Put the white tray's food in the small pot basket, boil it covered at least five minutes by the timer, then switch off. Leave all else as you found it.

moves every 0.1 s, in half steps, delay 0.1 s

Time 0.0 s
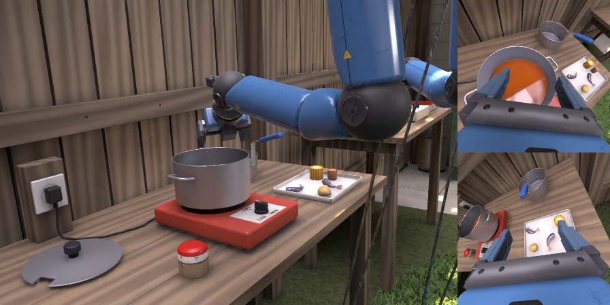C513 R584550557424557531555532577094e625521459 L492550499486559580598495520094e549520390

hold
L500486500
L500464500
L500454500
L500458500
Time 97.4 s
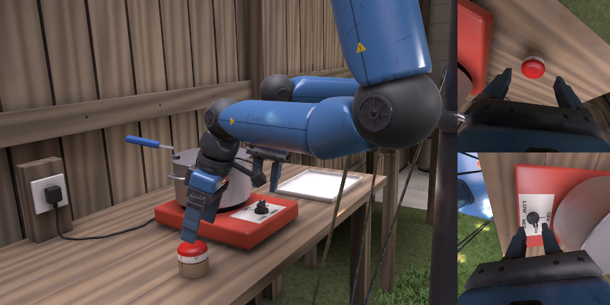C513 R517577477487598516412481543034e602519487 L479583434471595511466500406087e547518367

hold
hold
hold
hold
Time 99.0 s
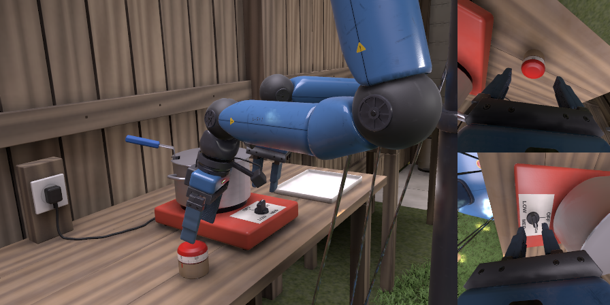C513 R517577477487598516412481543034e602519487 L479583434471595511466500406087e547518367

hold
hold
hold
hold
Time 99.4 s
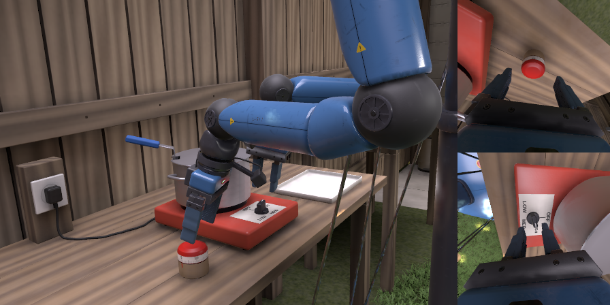C513 R517577477487598516412481543034e602519487 L479583434471595511466500406087e547518367

hold
hold
hold
hold
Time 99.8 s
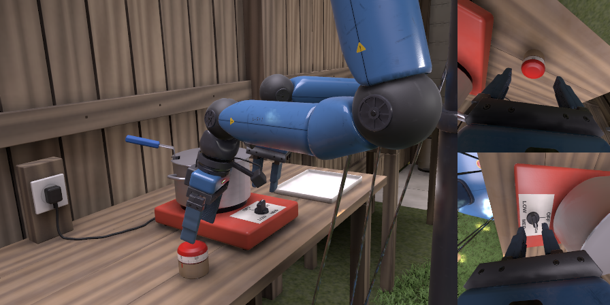C513 R517577477487598516412481543034e602519487 L479583434471595511466500406087e547518367

hold
hold
hold
hold
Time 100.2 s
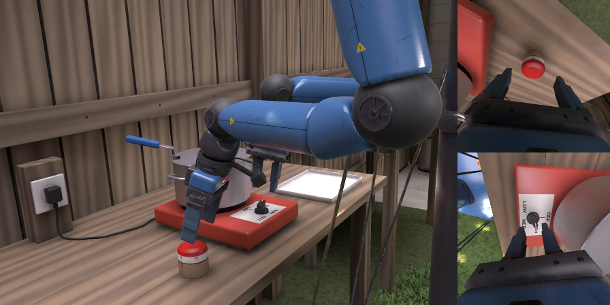C513 R517577477487598516412481543034e602519487 L479583434471595511466500406087e547518367

hold
hold
hold
hold
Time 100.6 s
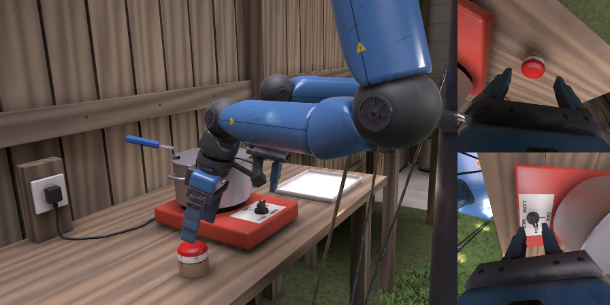C513 R517577477487598516412481543034e602519487 L479583434471595511466500406087e547518367

hold
hold
hold
hold
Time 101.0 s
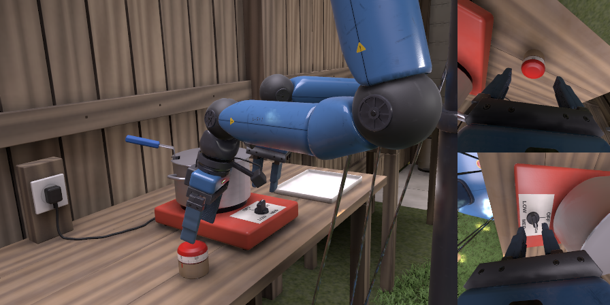C513 R517577477487598516412481543034e602519487 L479583434471595511466500406087e547518367

hold
hold
hold
hold
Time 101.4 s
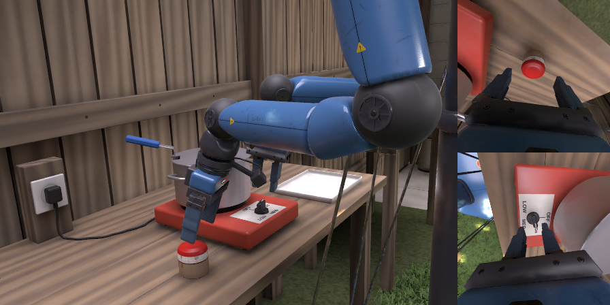C513 R517577477487598516412481543034e602519487 L479583434471595511466500406087e547518367

hold
hold
hold
hold
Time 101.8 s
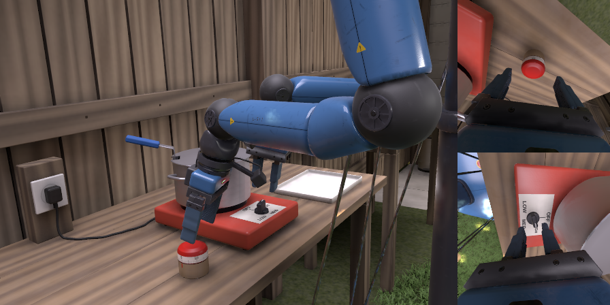C513 R517577477487598516412481543034e602519487 L479583434471595511466500406087e547518367

hold
hold
hold
hold
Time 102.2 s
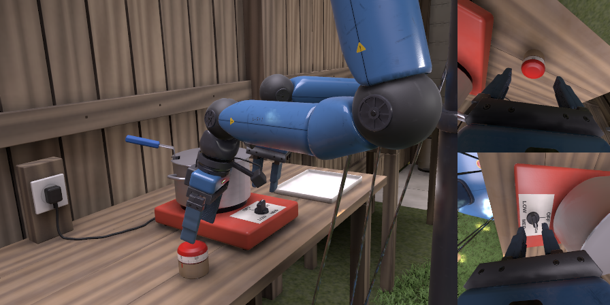C513 R517577477487598516412481543034e602519487 L479583434471595511466500406087e547518367

hold
hold
hold
hold
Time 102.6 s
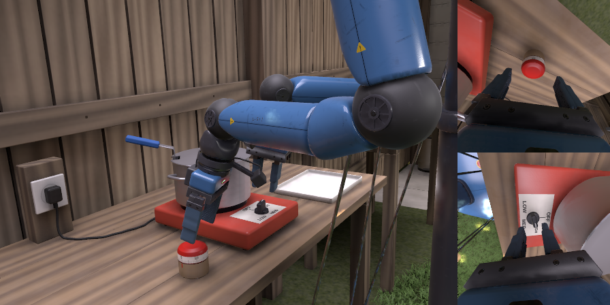C513 R517577477487598516412481543034e602519487 L479583434471595511466500406087e547518367

hold
hold
hold
hold
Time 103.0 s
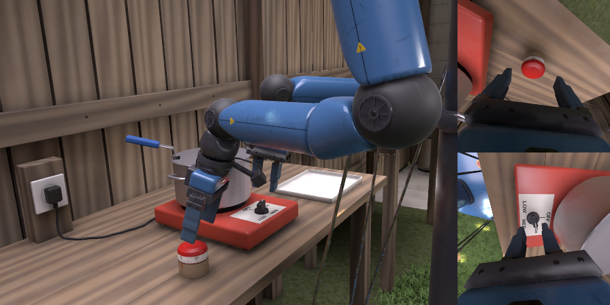C513 R517577477487598516412481543034e602519487 L479583434471595511466500406087e547518367

hold
hold
hold
hold
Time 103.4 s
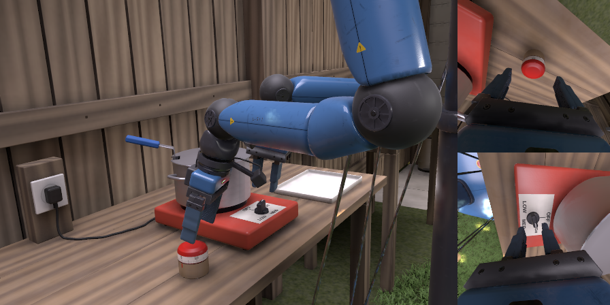C513 R517577477487598516412481543034e602519487 L479583434471595511466500406087e547518367

hold
hold
hold
hold
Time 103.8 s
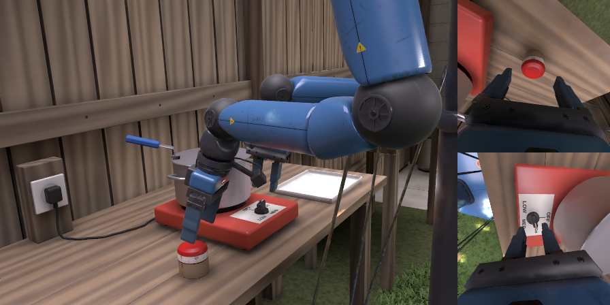C513 R517577477487598516412481543034e602519487 L479583434471595511466500406087e547518367

hold
hold
hold
hold
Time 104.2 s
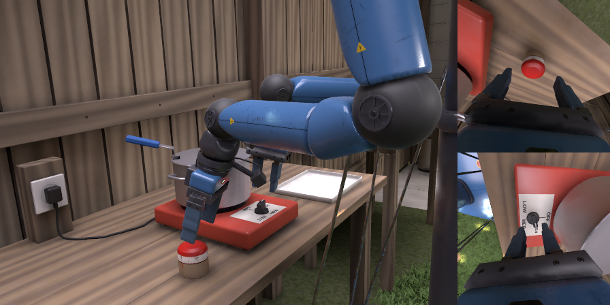C513 R517577477487598516412481543034e602519487 L479583434471595511466500406087e547518367

hold
hold
hold
hold
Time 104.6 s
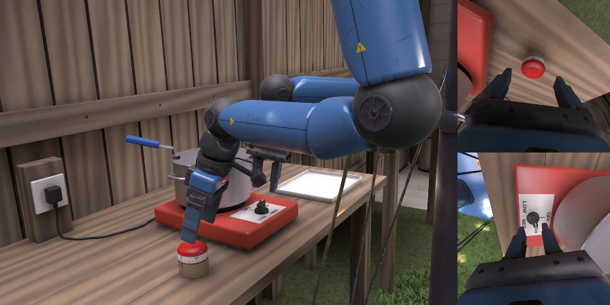C513 R517577477487598516412481543034e602519487 L479583434471595511466500406087e547518367

hold
hold
hold
hold
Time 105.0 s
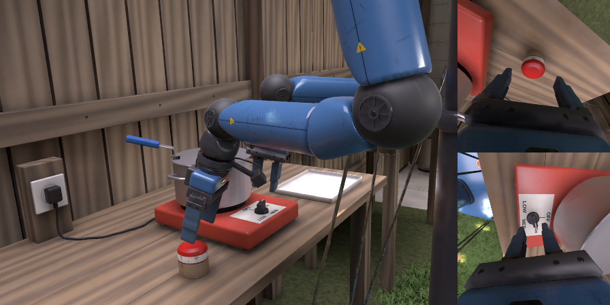C513 R517577477487598516412481543034e602519487 L479583434471595511466500406087e547518367

hold
hold
hold
hold
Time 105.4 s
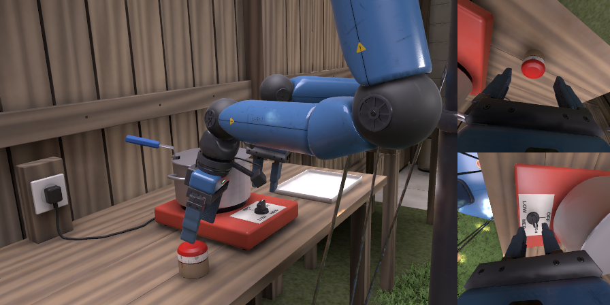C513 R517577477487598516412481543034e602519487 L479583434471595511466500406087e547518367

hold
hold
hold
hold
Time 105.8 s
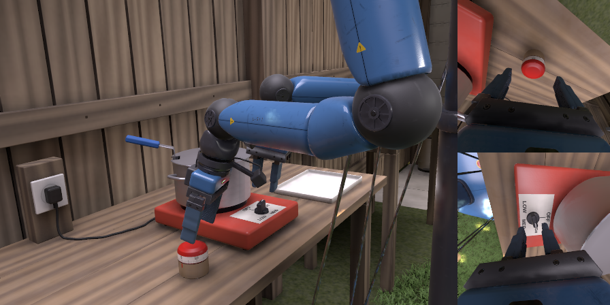C513 R517577477487598516412481543034e602519487 L479583434471595511466500406087e547518367

hold
hold
hold
hold
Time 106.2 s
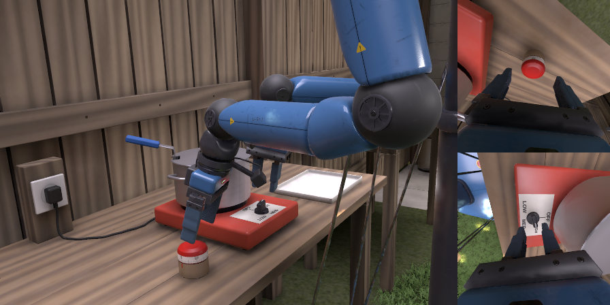C513 R517577477487598516412481543034e602519487 L479583434471595511466500406087e547518367

hold
hold
hold
hold
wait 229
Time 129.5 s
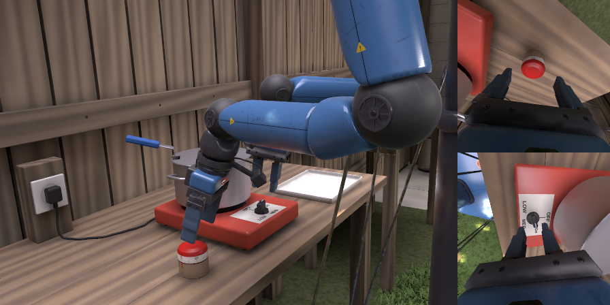C513 R517577477487598516412481543034e602519487 L479583434471595511466500406087e547518367

hold
hold
hold
hold
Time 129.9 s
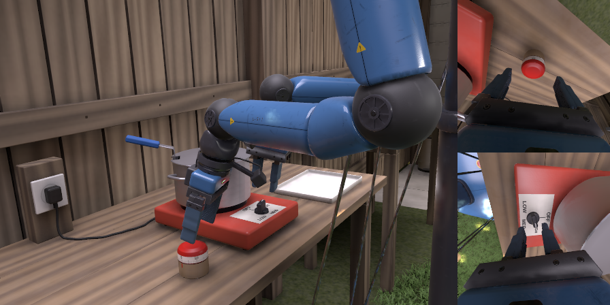C513 R517577477487598516412481543034e602519487 L479583434471595511466500406087e547518367

hold
hold
hold
hold
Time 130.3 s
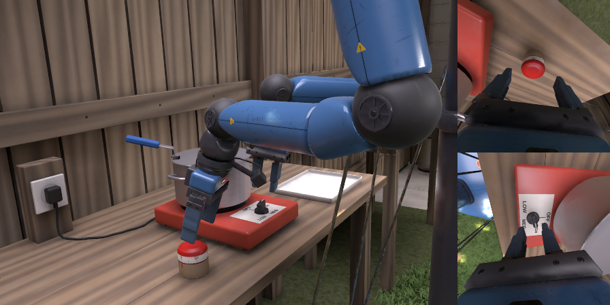C513 R517577477487598516412481543034e602519487 L479583434471595511466500406087e547518367

hold
hold
hold
hold
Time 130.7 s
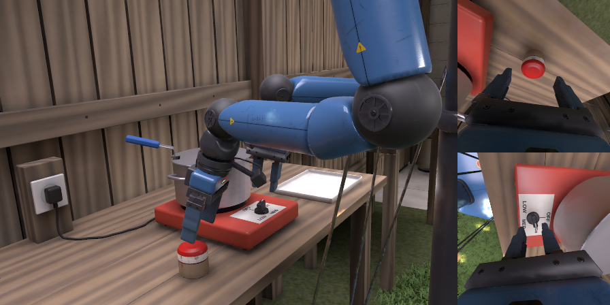C513 R517577477487598516412481543034e602519487 L479583434471595511466500406087e547518367

hold
hold
hold
hold
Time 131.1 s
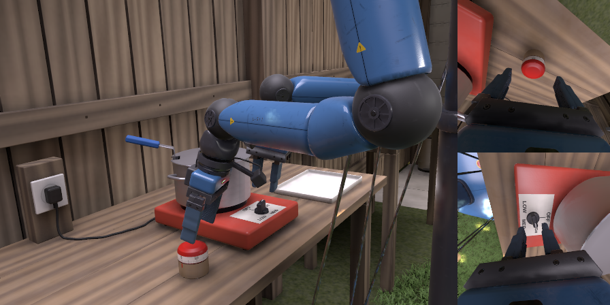C513 R517577477487598516412481543034e602519487 L479583434471595511466500406087e547518367

hold
hold
hold
hold
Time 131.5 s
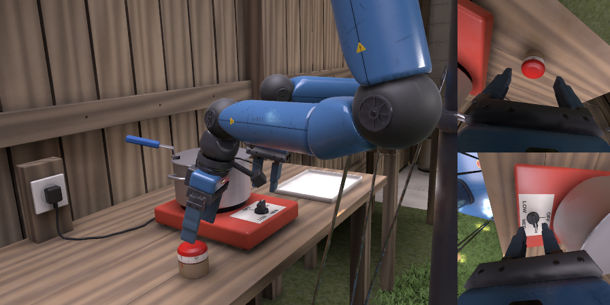C513 R517577477487598516412481543034e602519487 L479583434471595511466500406087e547518367

hold
hold
hold
hold
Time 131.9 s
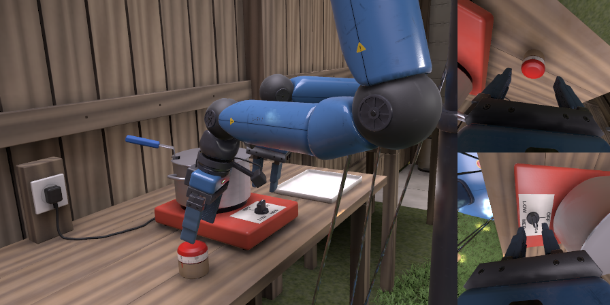C513 R517577477487598516412481543034e602519487 L479583434471595511466500406087e547518367

hold
hold
hold
hold
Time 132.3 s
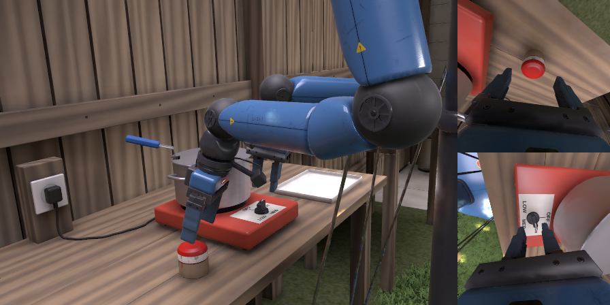C513 R517577477487598516412481543034e602519487 L479583434471595511466500406087e547518367

hold
hold
hold
hold
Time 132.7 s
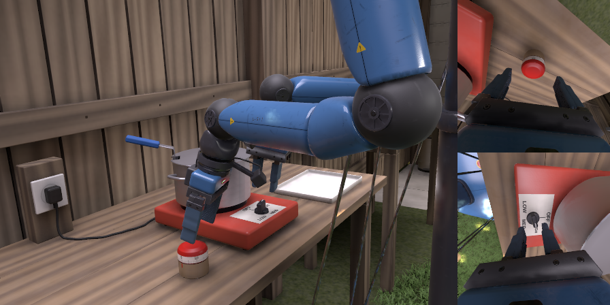C513 R517577477487598516412481543034e602519487 L479583434471595511466500406087e547518367

hold
hold
hold
hold
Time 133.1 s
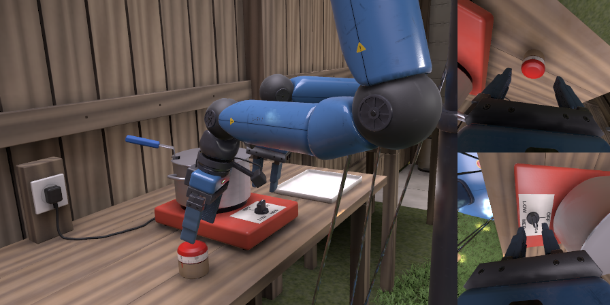C513 R517577477487598516412481543034e602519487 L479583434471595511466500406087e547518367

hold
hold
hold
hold
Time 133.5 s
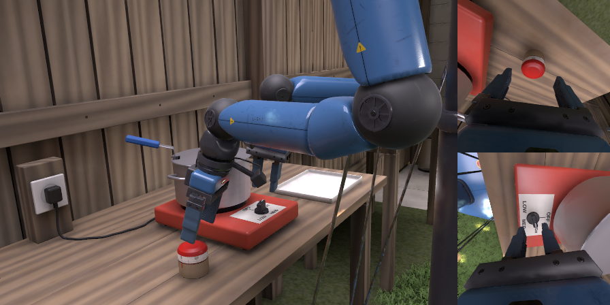C513 R517577477487598516412481543034e602519487 L479583434471595511466500406087e547518367

hold
hold
hold
hold
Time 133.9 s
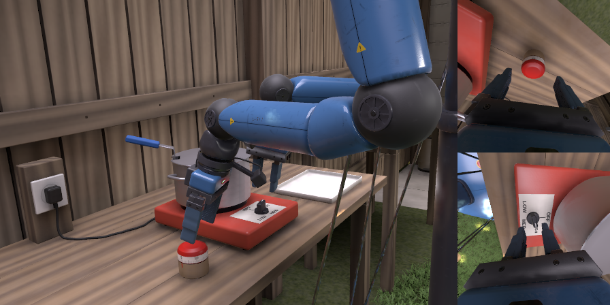C513 R517577477487598516412481543034e602519487 L479583434471595511466500406087e547518367

hold
hold
hold
hold
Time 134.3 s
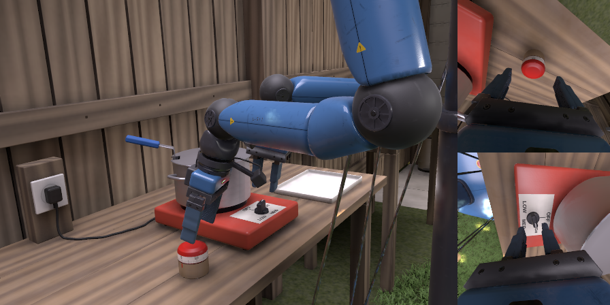C513 R517577477487598516412481543034e602519487 L479583434471595511466500406087e547518367

hold
hold
hold
hold
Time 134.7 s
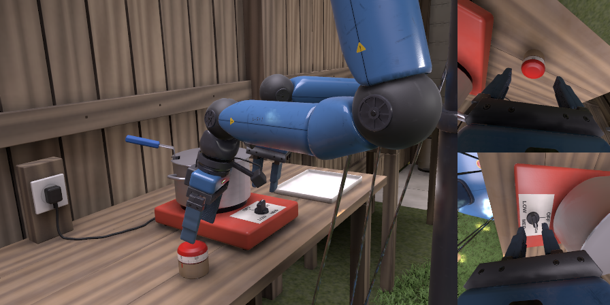C513 R517577477487598516412481543034e602519487 L479583434471595511466500406087e547518367

hold
hold
hold
hold
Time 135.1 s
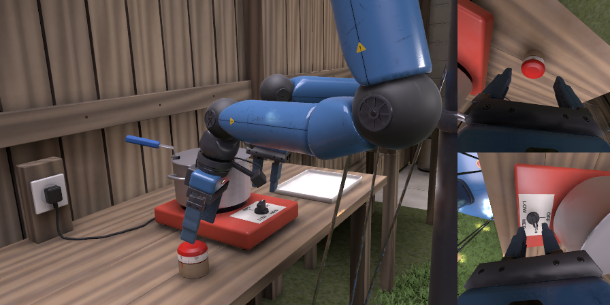C513 R517577477487598516412481543034e602519487 L479583434471595511466500406087e547518367

hold
hold
hold
hold
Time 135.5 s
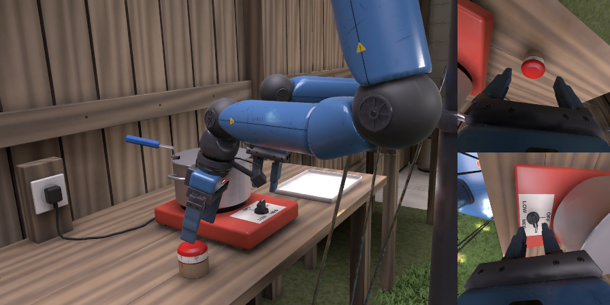C513 R517577477487598516412481543034e602519487 L479583434471595511466500406087e547518367

hold
hold
hold
hold
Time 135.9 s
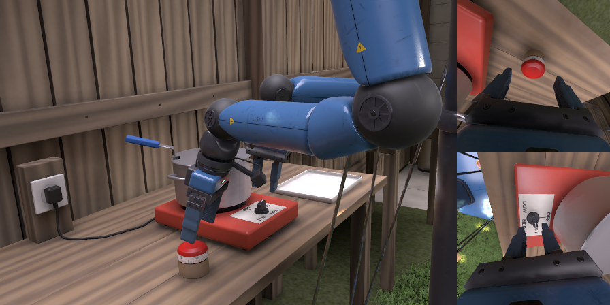C513 R517577477487598516412481543034e602519487 L479583434471595511466500406087e547518367

hold
hold
hold
hold
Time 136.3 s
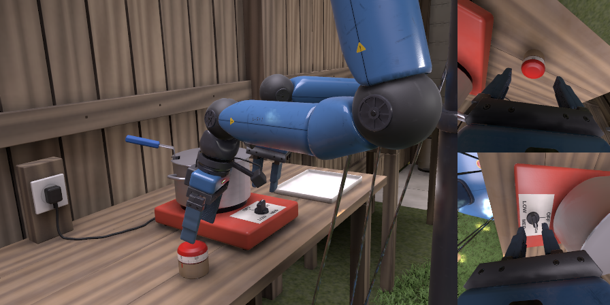C513 R517577477487598516412481543034e602519487 L479583434471595511466500406087e547518367

hold
hold
hold
hold
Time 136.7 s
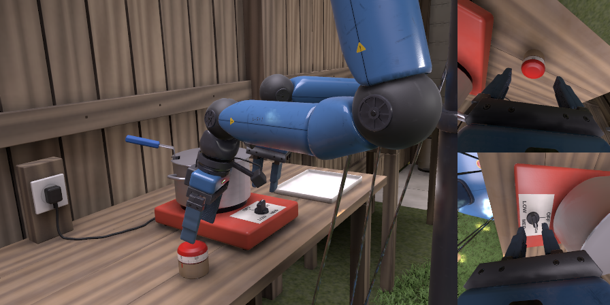C513 R517577477487598516412481543034e602519487 L479583434471595511466500406087e547518367

hold
hold
hold
hold
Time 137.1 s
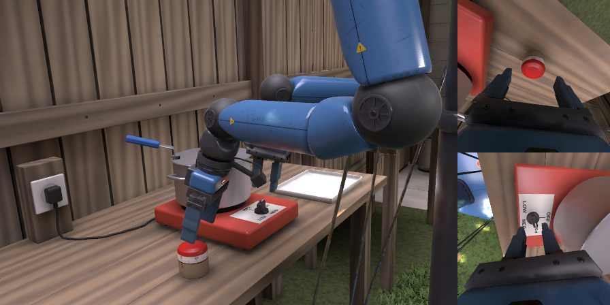C513 R517577477487598516412481543034e602519487 L479583434471595511466500406087e547518367

hold
hold
hold
hold
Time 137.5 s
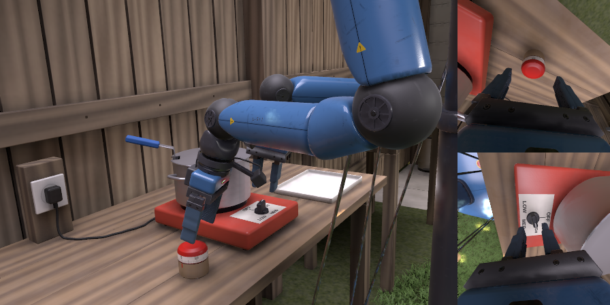C513 R517577477487598516412481543034e602519487 L479583434471595511466500406087e547518367

hold
hold
hold
hold
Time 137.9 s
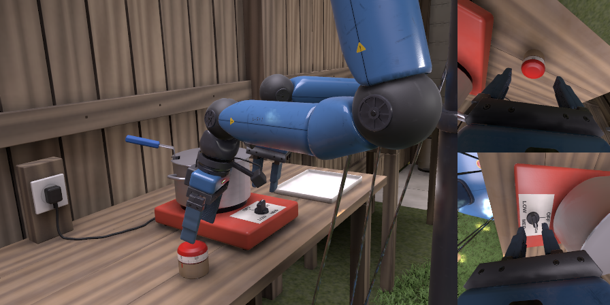C513 R517577477487598516412481543034e602519487 L479583434471595511466500406087e547518367

hold
hold
hold
hold
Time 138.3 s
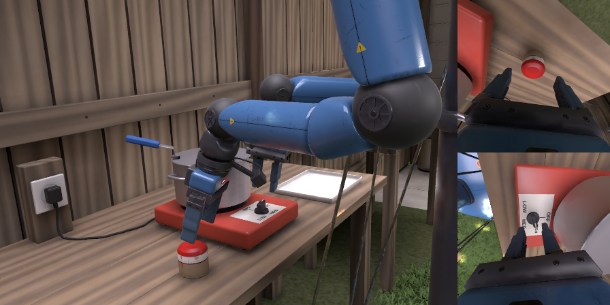C513 R517577477487598516412481543034e602519487 L479583434471595511466500406087e547518367

hold
hold
hold
hold
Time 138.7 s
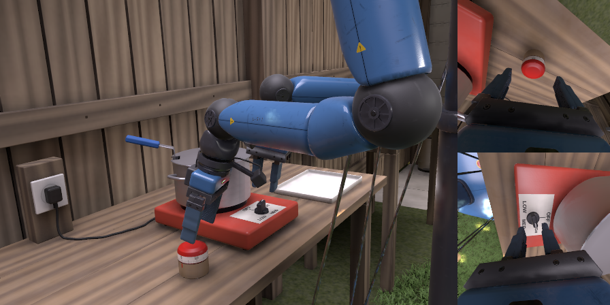C513 R517577477487598516412481543034e602519487 L479583434471595511466500406087e547518367

hold
hold
hold
hold
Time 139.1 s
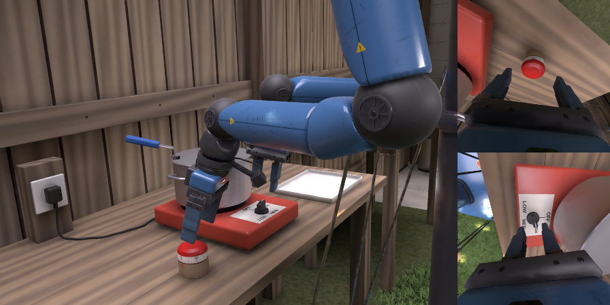C513 R517577477487598516412481543034e602519487 L479583434471595511466500406087e547518367

hold
hold
hold
hold
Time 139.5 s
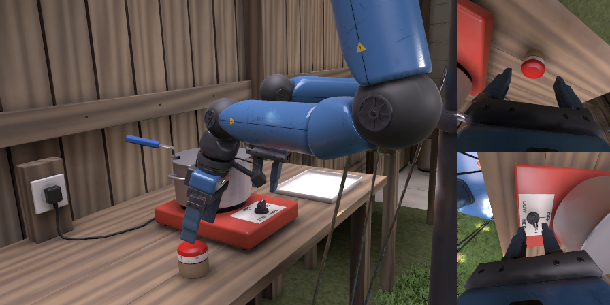C513 R517577477487598516412481543034e602519487 L479583434471595511466500406087e547518367

hold
hold
hold
hold
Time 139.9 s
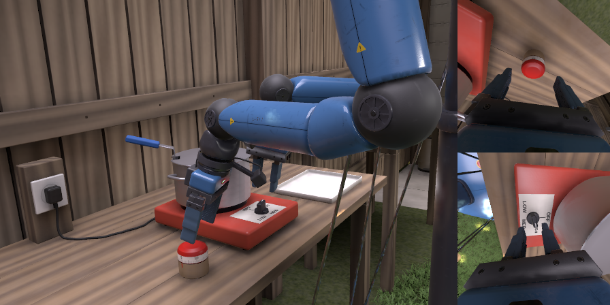C513 R517577477487598516412481543034e602519487 L479583434471595511466500406087e547518367

hold
hold
hold
hold
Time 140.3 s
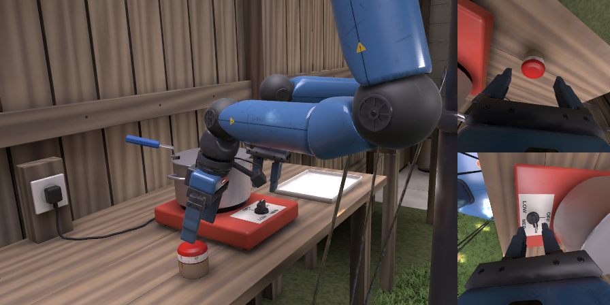C513 R517577477487598516412481543034e602519487 L479583434471595511466500406087e547518367

hold
hold
hold
hold
